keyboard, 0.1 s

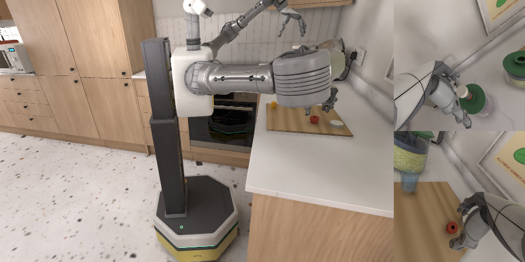R 457 343 764, 0 100 0, 96 0 27, 72, tips 11 7 134, 26 95 136, 7 95 135, -11 43 71. L 540 107 1322, 0 100 0, -95 0 31, 104, tips 9 10 133, 25 -112 135, 6 -113 135, -11 -113 131. Base. Camera 1311, -3 47 88, 100 6 0

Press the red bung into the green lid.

R> f1 x1 thumb 0 1 0 index 0 -1 0 middle 0 -1 0
